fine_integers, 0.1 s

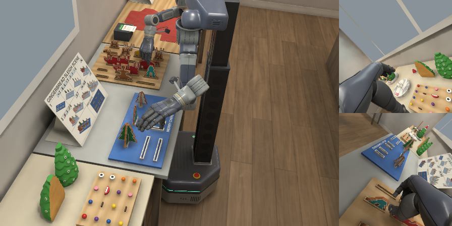R 268 -113 929, 0 0 -100, 16 99 0, 10, tips 15 29 124, 15 65 126, 6 44 74, -10 41 66, -22 39 59. L 233 697 1169, 39 27 -88, -73 -49 -48, 96, tips 15 12 123, 21 -106 124, 4 -106 125, -13 -107 122, -28 -104 102. Base. Camera 221 1713 2128, -4 -75 -66, -100 0 6
26808,-11341,92866,2589,31304,-71,1027,1477,2913,12436,1510,6486,12559,650,4393,7363,-1022,4060,6558,-2167,3896,5940,23313,69743,116887,-23684,12546,-3125,9600,1507,1205,12307,2107,-10568,12423,400,-10621,12530,-1251,-10689,12155,-2811,-10438,10221,0,0,0

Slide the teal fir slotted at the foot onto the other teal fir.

26840,-11403,92240,2594,31301,-78,1054,1476,2912,12437,1493,6474,12553,640,4409,7332,-1029,4071,6535,-2136,3887,5936,23290,69737,116890,-23680,12545,-3120,9600,1507,1205,12307,2108,-10568,12423,400,-10621,12530,-1251,-10688,12155,-2811,-10438,10221,1,8,-3
